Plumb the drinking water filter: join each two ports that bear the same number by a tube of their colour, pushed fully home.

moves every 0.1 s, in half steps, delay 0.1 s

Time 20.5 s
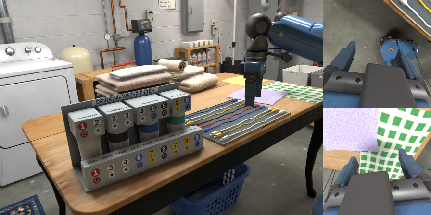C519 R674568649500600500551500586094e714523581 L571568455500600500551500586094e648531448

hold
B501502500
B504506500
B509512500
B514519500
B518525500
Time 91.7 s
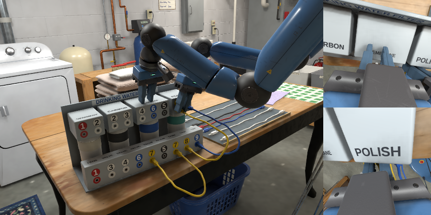C519 R511580471465593490580535549014e611537477 L482566466482594529585500553022e557548418

R505502493498498497500
hold
R505502493
R505502493499500498510 L503518501
R502502496499500498503 L502502499
R500502500498500497508 L502488499
L502484499
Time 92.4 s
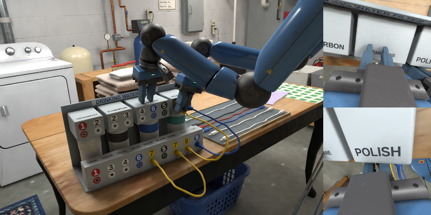C519 R512580471466593490580534549017e611537477 L482566466482594529585500552022e556547418

R500496500500500500500
R506486499503500501500
R512474497505502504500 L500496500503500501500
R515456498512506509500 L500496500507500505500
R518444503520510514500 L500494500512500509500
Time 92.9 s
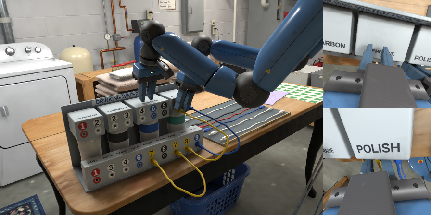C519 R512577471465593492580534549022e612538476 L482564465482594530585499552022e556547418

R525438515524514518500 L506490506516496512500
R536440530527518519500 L515486514518492511500
R551452552522522517500 L528484528515488510500
R564472571514522513500 L535482540511484507500
R574496589505522504500 L539482547507480500500
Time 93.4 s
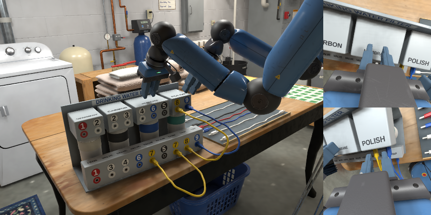C519 R523561479451585519582538544022e625548474 L486561470470586541581500558022e565552416

R581514596497522499500 L542482549505476497500
R582532598493522495500 L541480548506474494500
R583542595491522492500 L540480546506472494500
R584548593488522491500 L540480546506470494500
R584550593487522489500 L540482546508468493500
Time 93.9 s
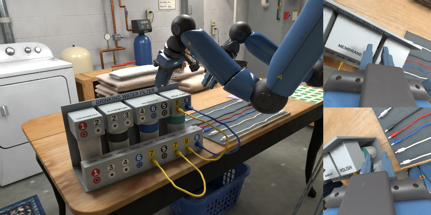C519 R545568505458587524590537524022e641555482 L497556483463585538564494576022e570553422

R582550594485524486500 L540486546509466492500
R582550594482528485500 L540490546511464491500
R581550592485530486500 L540494546513462490500
R583550591487532485500 L542498545515462489500
R584550593487536485500 L542500545516460488500
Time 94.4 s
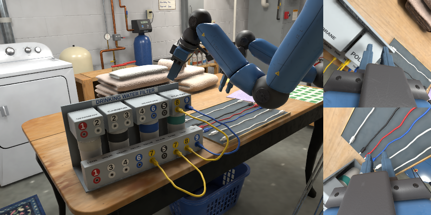C519 R568582531474595519596527495022e650557488 L508553496458585533534481592022e574552428

R584550593488538484500 L540500546517458486500
R580548590489538485500 L540506546519458485500
R576546588492540486500 L538516542519460485500
R572542581494540490500 L536536539517464486500
R564536571497536490500 L532560535512468484500
